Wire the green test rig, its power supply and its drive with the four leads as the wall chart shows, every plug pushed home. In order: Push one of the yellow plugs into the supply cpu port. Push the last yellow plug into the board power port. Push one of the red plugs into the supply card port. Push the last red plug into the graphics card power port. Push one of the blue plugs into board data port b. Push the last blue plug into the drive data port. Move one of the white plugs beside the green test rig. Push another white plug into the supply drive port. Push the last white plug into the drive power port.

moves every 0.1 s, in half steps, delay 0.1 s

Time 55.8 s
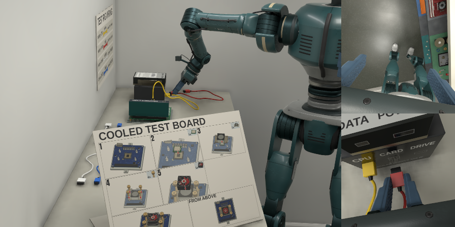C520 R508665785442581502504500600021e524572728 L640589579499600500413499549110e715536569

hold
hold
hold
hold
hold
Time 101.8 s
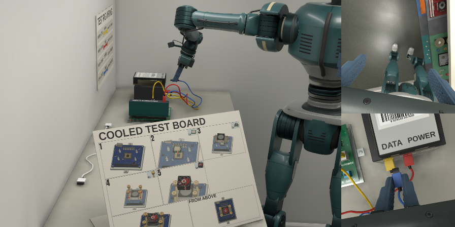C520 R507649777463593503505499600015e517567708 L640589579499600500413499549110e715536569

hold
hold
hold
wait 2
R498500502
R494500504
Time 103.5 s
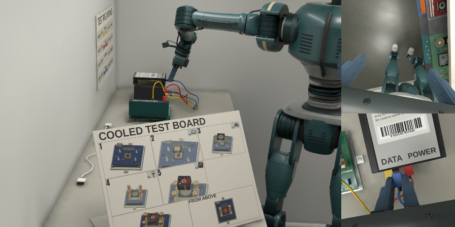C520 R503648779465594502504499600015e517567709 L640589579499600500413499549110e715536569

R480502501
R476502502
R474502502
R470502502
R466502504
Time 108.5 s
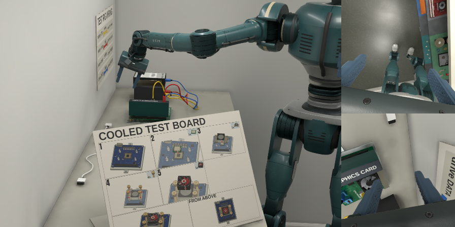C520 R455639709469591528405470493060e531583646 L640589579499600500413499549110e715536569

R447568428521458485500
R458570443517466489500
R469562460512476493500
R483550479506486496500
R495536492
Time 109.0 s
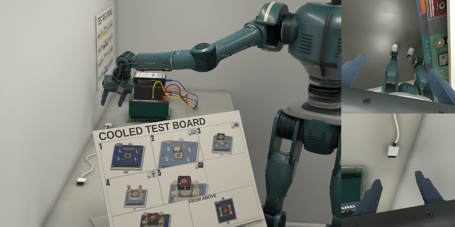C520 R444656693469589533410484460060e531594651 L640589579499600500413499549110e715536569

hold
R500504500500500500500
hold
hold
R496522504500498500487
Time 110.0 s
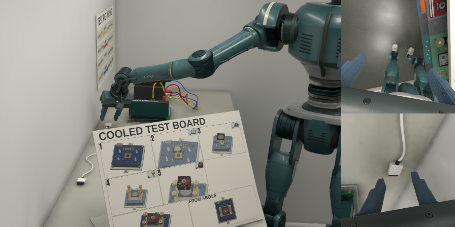C520 R443670694468590531412484455047e530601658 L640589579499600500413499549110e715536569

R500518500
hold
hold
hold
R500504500500500500460
R500504500500500500460
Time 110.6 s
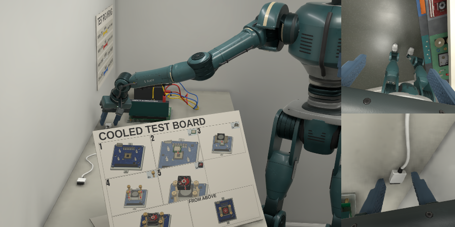C520 R443673694468589531412485455046e530602659 L640589579499600500413499549110e715536569

R498504500500500500460
R496502498498500500463
hold
R500502500
hold
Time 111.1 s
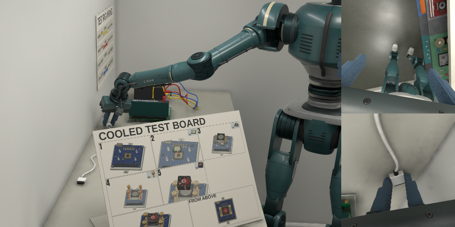C520 R443673694468590531412485455023e530602659 L640589579499600500413499549110e715536569

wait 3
R500486500
R502466502
R506442506500506500500
R515426515496514500500
R530414530492526499500
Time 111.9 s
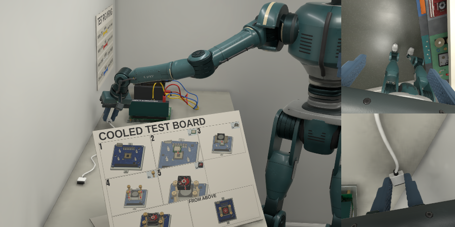C520 R443667694469590531412484456023e530598656 L640589579499600500413499549110e714536569

R545406545488538497500
R555404552486546495500
R557404554486550495500
R558406556488552497500
R558406556490552495500
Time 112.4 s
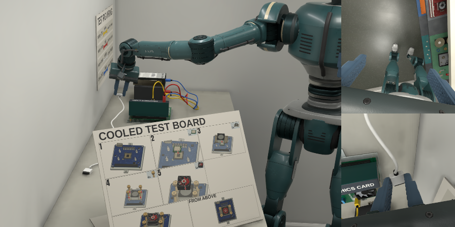C520 R456640707483594530401484495023e528580650 L640589579499600500413499549110e714536569

R563412546492554495500
R568426533494556496500
R574452501496554494500e511486481
R582476473496554494500
R587494454500556494500
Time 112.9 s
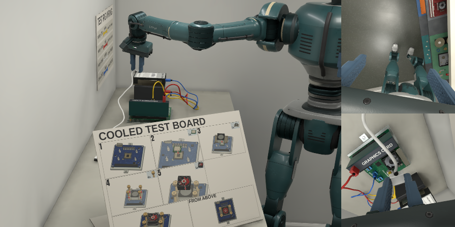C520 R473621714501596528410489543023e529573647 L640589579499600499413499549110e715536569

R590508444502556494500
R590530440505554492500
R588550440505552492500
R582572445507548492500
R573588453506544494500
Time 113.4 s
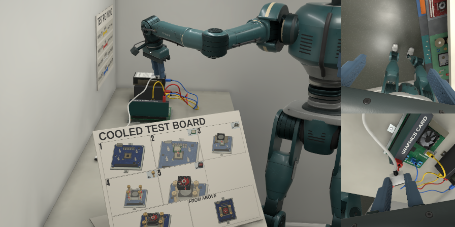C520 R497628700520595526441490580023e543580633 L640589579499600500413499549110e714536569

R563600458506538494500
R555604463506532494500
R548604467506528496500
R542600473506524498500
R529588480506518498500
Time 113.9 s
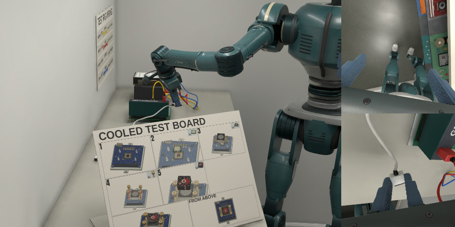C520 R513654690532592523469487594023e553594629 L640589579499600500413499549110e715536569

R517576487504510498500
R508560495
R504544498500502500500
R500522500
hold
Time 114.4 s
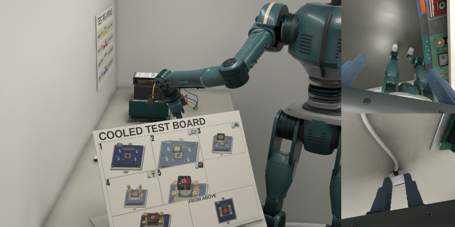C520 R517671688535591524476485596023e555601631 L640589579499600500413499549110e715536569

hold
hold
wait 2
R500504500
R500510500
R500512500
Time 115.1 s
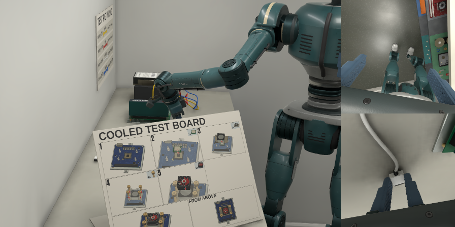C520 R517672688535591523476485596023e555601631 L640589579499600500413499549110e715536569

R500512500
R500512500
R500500500
hold
hold
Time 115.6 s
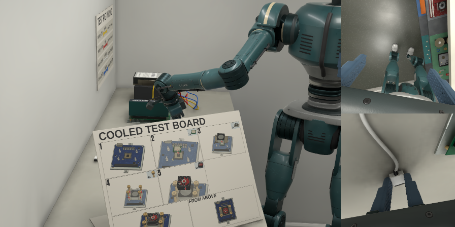C520 R516673687535591523476485596023e555602631 L640589579499600500413499549110e715536569

hold
hold
hold
R500500500500500500521
hold
hold
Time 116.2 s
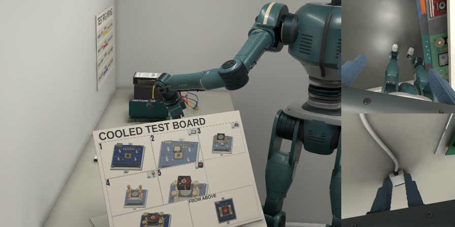C520 R516673687535591523476485596031e555602631 L640589579499600500413499549110e715536569

hold
R500498498
R500482498
R498462500
R496446498
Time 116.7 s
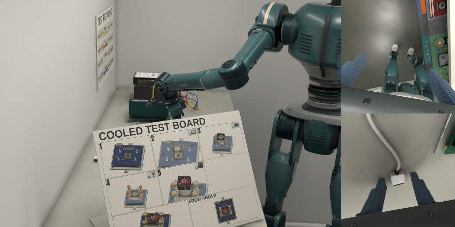C520 R516670687535591523476485596044e555600630 L640589579499600500413499549110e715536569

R492440495500500500516
R492446493
R494460496
R496480498
R500494500
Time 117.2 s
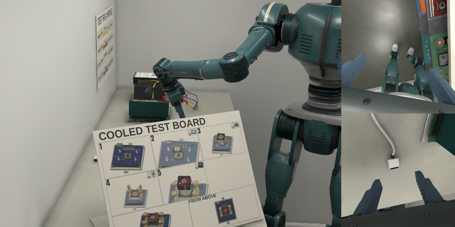C520 R515657686534591523475485596060e555594628 L640589579499600500413499549110e715536569

R500500500
hold
R500496500
R500478500
R500456500
R500430498
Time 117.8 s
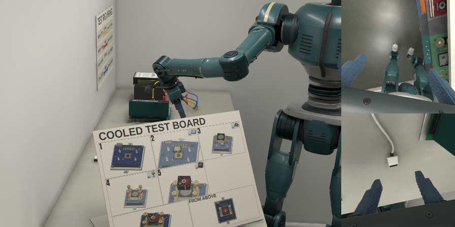C520 R515655686534591524475485596060e555593628 L640589579499600500413499549110e715536569

R500412500
R502408500
R502416500
R500436500
R500458500
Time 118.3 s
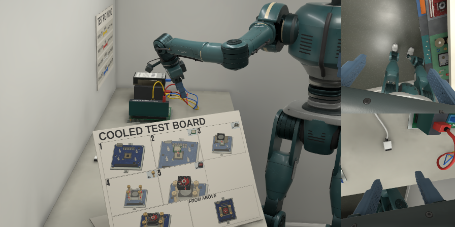C520 R515632686534591524475485596060e554581625 L640589579499600500413499549110e715536569

R500478500
hold
hold
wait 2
B501500501
B509504511
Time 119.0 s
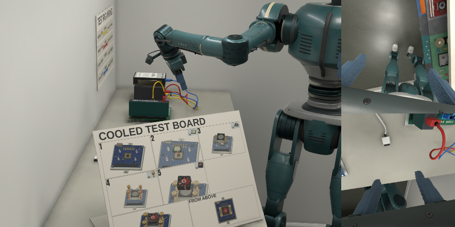C520 R515628686534591524475484596060e554579625 L640589579499600500413499549110e715536569

B522511527
R500500494500500500500 B533516541
B535517543
B527513533
hold
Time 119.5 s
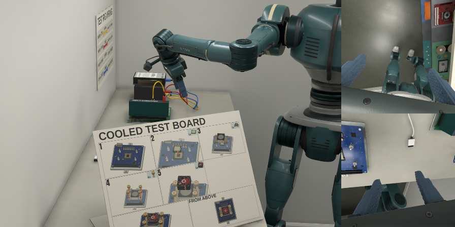C520 R514628655532591528464484592060e560579598 L650590562499600500408499538110e727536562

hold
hold
hold
hold
hold
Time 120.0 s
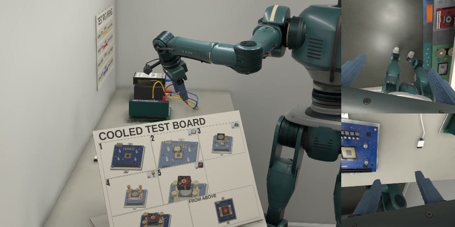C520 R514628653531591528463485592060e560579597 L651589562499600499407499537110e727536562

hold
hold
hold
hold
R496502498
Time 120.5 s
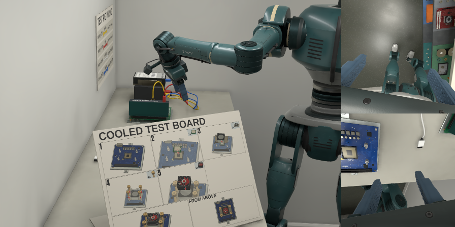C520 R514628653531591528463485592060e560579597 L651589562499600499407499537110e727536562

R481508491492494503500
R459516479481488509500
R434526466473482512500
R415534456467478518500
R399540449462474524500
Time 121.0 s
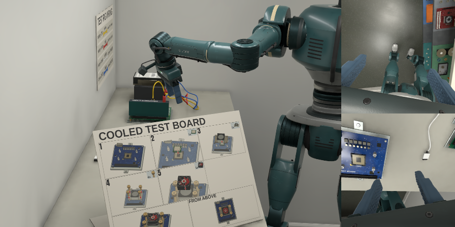C520 R504632647523596516455496589060e554577600 L651589562499600499407499537110e727536562

R392542443460470525500
R390542441460468529500
R388540443460468531500
R388540443462468534500
R388540443466470536500
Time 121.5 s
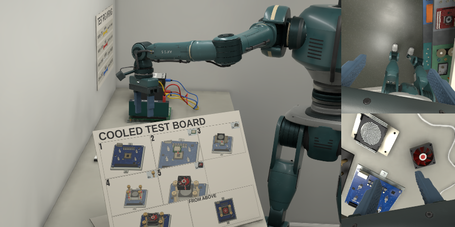C520 R475643632499599483432512572060e541576609 L651589562499600499407499537110e727536562

R390538443467470540500
R393536445469472540500
R405540452474476536500
R422544461478480531500
R451544477487488521500
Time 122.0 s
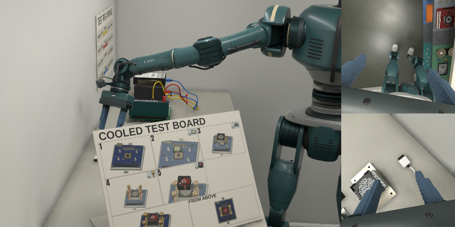C520 R449653617477586454414504550060e529583623 L651589562499600499407499537110e727536562

R481538491
R496522498
R500508500500500502500
hold
hold
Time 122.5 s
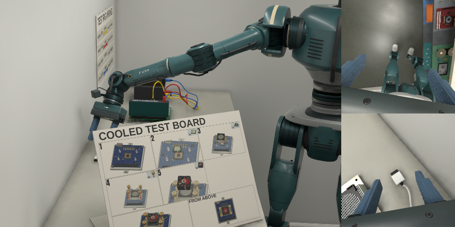C520 R445660615473582450412500547060e528587626 L651589562499600499407499537110e727536562

R499522492500498500486
R497542484
R497552484500496500500
R499548486
R501538492500498500500
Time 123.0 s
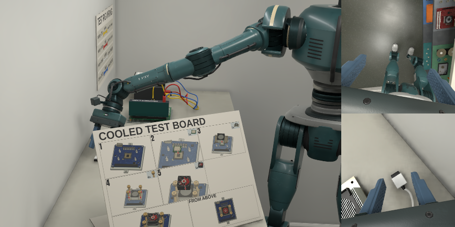C520 R444667612474582449411500545046e527592629 L651589562499600499407499537110e727536562

R500530496
R500516500
hold
R500502500
hold
R500502500500500500460
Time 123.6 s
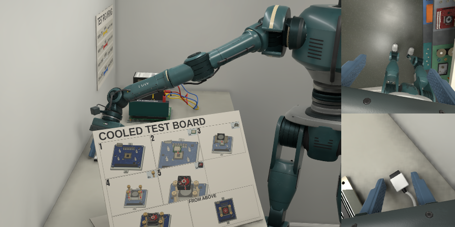C520 R444673611474582449411500545046e526596633 L651589562499600499407499537110e727536562

R500502500500500500460
R498502502500500500460
R498502502500500500467
hold
hold
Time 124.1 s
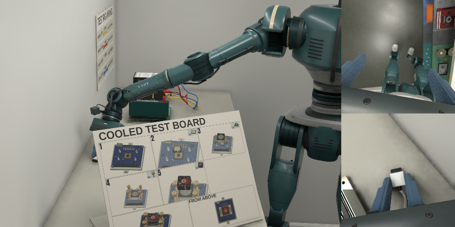C520 R444673611475582448411501545023e526596633 L651589562499600499407499537110e727536562

hold
hold
R500478500
R504454506
R521434523502504498500
R543430549504510498500e524446433
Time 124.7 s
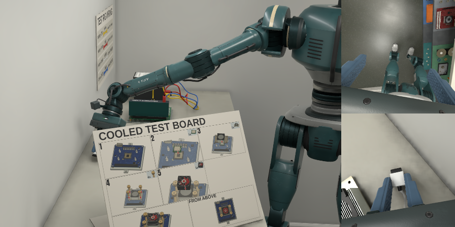C520 R446665614474582449411500546023e528590627 L651589562499600499407499537110e727536562

R563440572504516496500e534452434
R576454589502518494500
R582460598502518494500
R582462598504518496500
R582462598504520496500
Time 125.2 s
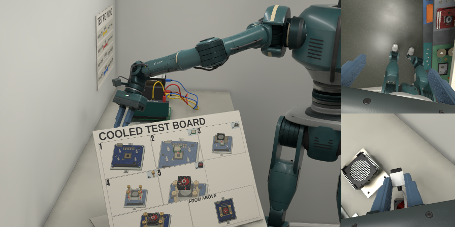C520 R464652637469584456419501559023e535579615 L651589562499600499407499537110e727536562

R584462598504520496500
R584462598502520496500e498484500
R582462598502520496500e491490507
R582462598502520496500e483492519
R582462598502520496500e476494527
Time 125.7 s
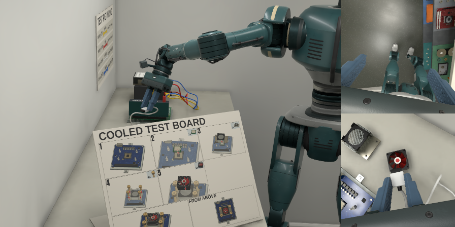C520 R485641663463586465432501573023e534574615 L651589562499600499407499537110e727536562

R582464600502520498500e470502536
R582464600502520498500
R580462597502520498500e454478565
R578462599502520498500e446444587 Le500502502
R565466606500520500500e445434607
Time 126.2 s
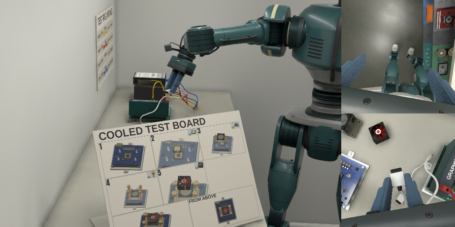C520 R506631690458587474447500585023e523568630 L651589562499600499407499537110e727536562

R553472616500522500500e452460619
R532478624500522500500e462494620
R516482629502520500500
R507482633502520502500
R505484633502522504500
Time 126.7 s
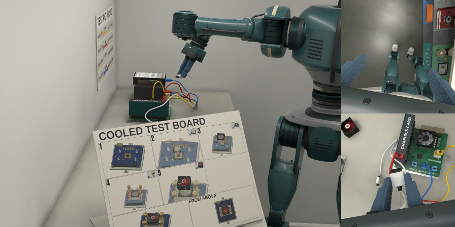C520 R514625723454587482463499593023e513565663 L651589562499600499407499537110e727536562

R505492633502522504500
R505502633502522504500
R507518631500522504500
R508534629500520504500
R508550623502520504500
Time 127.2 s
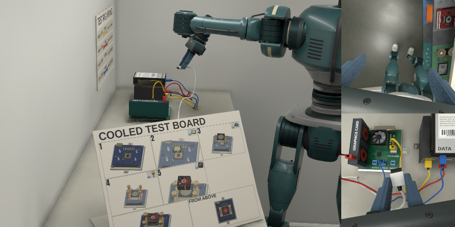C520 R516628758449585491482500598023e517569693 L651589562499600500407499537110e727536562

R506564617502518504500
R507578607502518504500
R503588600502516504500
R498590594500516504500
R490590588500514506500
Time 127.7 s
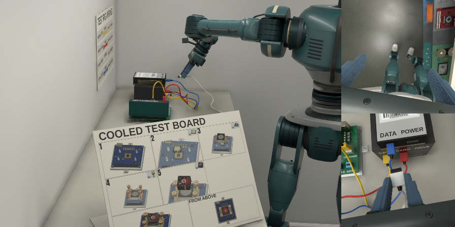C520 R517646784446584498495499600023e527575713 L651589562499600500407499537110e727536562

R475582569502512506500
R463568546502508504500
R458550523
R463536510
R476518502
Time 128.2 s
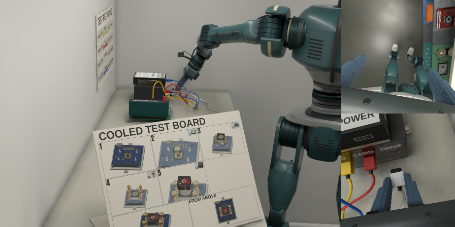C520 R510664797443582501502500600023e543587727 L651589562499600499407499537110e727536562

hold
hold
hold
R498500500500502500500
hold
R494498500
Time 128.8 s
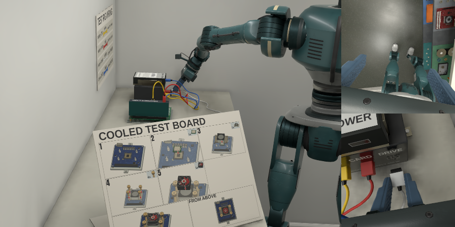C520 R509665797443582502503500600023e544588728 L651589562499600499407499537110e727536562

R492496499
R490494499
R490494499500502502500
R488494499
R488496501
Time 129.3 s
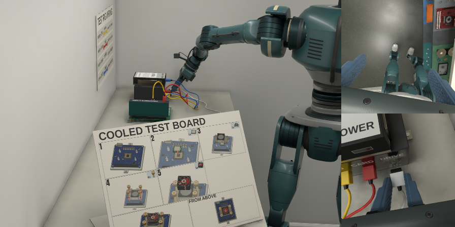C520 R506664797443582503504500600023e543587727 L651589562499600499407499537110e727536562

R488496501
R490498501500502500500
R490498499
R488500499
R486500501
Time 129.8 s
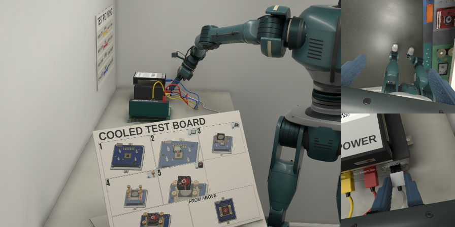C520 R503663797443582503505500600023e543587727 L651589562499600499407499537110e727536562

R486500501
R482500501
R478500501
R476500500
R472500502
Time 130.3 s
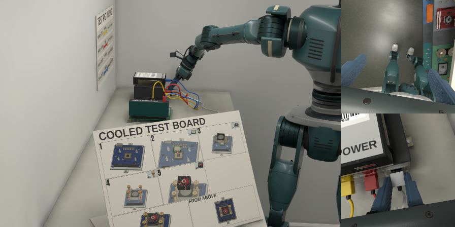C520 R502663797444583503505500600023e544588727 L652589562499600499407499537110e727536562

R472500502
R468500502
R464500502
R460500501
R496506502500500500500
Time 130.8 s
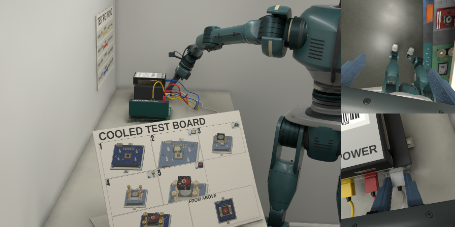C520 R502663797445584502505501600023e545589728 L652589562499600500407499537110e727536562

hold
hold
hold
hold
hold
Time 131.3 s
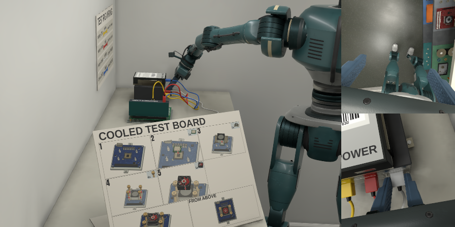C520 R502663797445584501504501600023e545589728 L652589562499600499407499537110e727536562

R500504500
R504504500
hold
hold
R504504500500500498515
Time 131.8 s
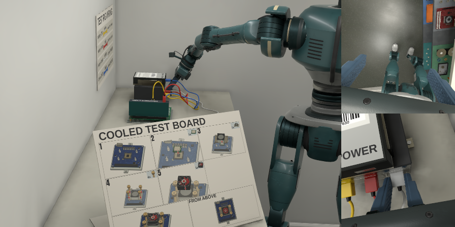C520 R502663797444583502504501600023e544588728 L651589562499600499407499537110e727536562

hold
hold
hold
R502496500
R510480501
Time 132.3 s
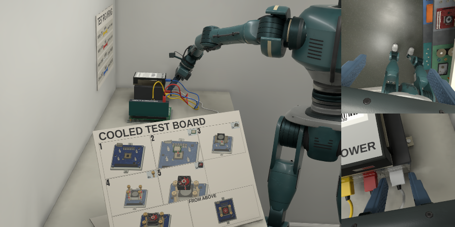C520 R502664797445584502504501600038e544588728 L651589562499600499407499537110e727536562

R520460497
R533438488500494498500
R542426477502486494522
R545420455503476490500
R545418429505466486500
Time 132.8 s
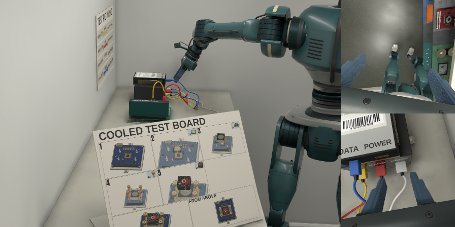C520 R511648792448586498495499600052e535579721 L651589562499600499407499537110e727536562

R544426409505456486500
R545436397503450486500
R549458391501446486500
R551476389499444488500
R553490387497444490500
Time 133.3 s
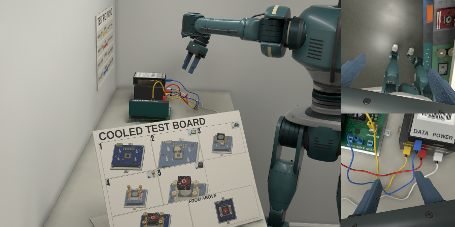C520 R524634766463591482452497588060e522572705 L651589562499600499407499537110e727536562

R553498387497442492500
R553502387494442494500
R555502387492442495500
R555504389488442497500
R555510387486442499500
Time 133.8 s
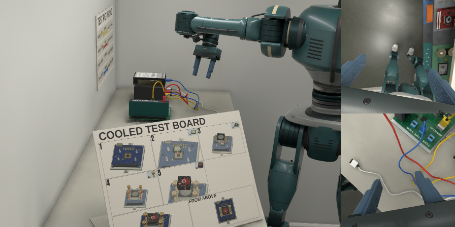C520 R539634737480591464415503553060e516569691 L651589562499600499407499537110e727536562

R555526389486444503500
R555544393486446505500
R551562401484450505500
R546572409484454505500
R537572426486464505500
